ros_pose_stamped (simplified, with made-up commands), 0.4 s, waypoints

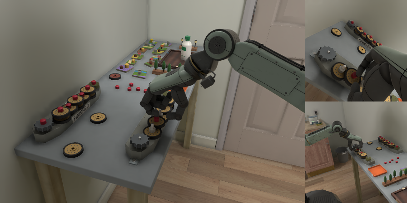R 505 60 795, 2 1 -100, 95 32 2, 8, tips 22 36 128, 24 75 128, 8 52 89, -13 49 79. Base. Camera 185 562 1198, 50 -70 -51, -80 -59 3
pose: {position: {x: 0.5045, y: 0.0597, z: 0.7949}, orientation: {x: 0.585, y: 0.811, z: 0.008, w: 0.005}}
gripper: {position: 0.0081}
thumb: {thumb_x: 0.0217, thumb_y: 0.0364, thumb_z: 0.1285}
index: {index_x: 0.0240, index_y: 0.0747, index_z: 0.1278}
middle: {middle_x: 0.0082, middle_y: 0.0525, middle_z: 0.0891}
ring: {ring_x: -0.0133, ring_y: 0.0486, ring_z: 0.0792}
base: {forward: 0.0000, left: 0.0000, turn_left: 0.000}

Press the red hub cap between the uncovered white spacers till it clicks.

pose: {position: {x: 0.4985, y: 0.0578, z: 0.7669}, orientation: {x: 0.585, y: 0.811, z: 0.001, w: 0.000}}
gripper: {position: 0.0097}
thumb: {thumb_x: 0.0218, thumb_y: 0.0365, thumb_z: 0.1285}
index: {index_x: 0.0230, index_y: 0.0777, index_z: 0.1308}
middle: {middle_x: 0.0082, middle_y: 0.0525, middle_z: 0.0892}
ring: {ring_x: -0.0133, ring_y: 0.0488, ring_z: 0.0795}
base: {forward: -0.0001, left: 0.0000, turn_left: 0.000}
